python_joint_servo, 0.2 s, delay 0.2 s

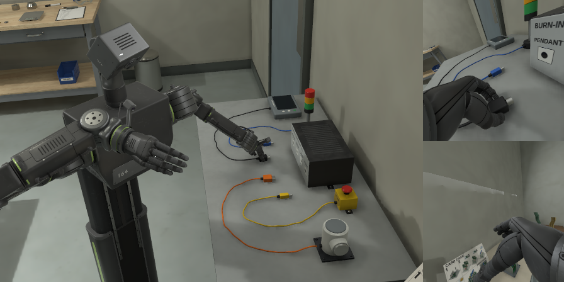R joints 120 60 -81 138 -126 67 -58, 451 -92 624, 52 66 -54, 85 -34 40, 81, tips 13 -10 103, 18 89 104, 3 90 105, -11 90 102, -24 88 86. L joints 119 145 -147 85 10 -55 144, 0 680 17, 23 30 -92, 79 -61 0, 25, tips 13 -20 104, 20 -58 105, 5 -56 105, -8 -34 56, -18 -33 50. Torso joints 883. Base. Camera 1172 -607 1224, -64 55 -54, 68 73 -6
right.servo_j([2.102, 1.047, -1.406, 2.409, -2.192, 1.175, -1.013])
right.gripper.move(0.081)
right.move_thumb(0.013, -0.010, 0.103)
right.move_index(0.018, 0.089, 0.104)
right.move_middle(0.003, 0.090, 0.105)
right.move_ring(-0.011, 0.090, 0.102)
right.move_little(-0.024, 0.088, 0.086)
left.servo_j([2.081, 2.536, -2.560, 1.490, 0.181, -0.967, 2.519])
left.gripper.move(0.025)
left.move_thumb(0.013, -0.020, 0.104)
left.move_index(0.020, -0.058, 0.105)
left.move_middle(0.005, -0.056, 0.105)
left.move_ring(-0.008, -0.034, 0.056)
left.move_little(-0.018, -0.033, 0.050)
torso.move(0.883)
base.move(0.000, 0.000, 0.000)

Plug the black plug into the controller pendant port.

left.gripper.move(0.005)
left.move_thumb(0.015, -0.043, 0.097)
left.move_index(0.019, -0.046, 0.103)
left.move_middle(0.005, -0.044, 0.101)
left.move_ring(-0.008, -0.034, 0.054)
left.move_little(-0.017, -0.033, 0.048)
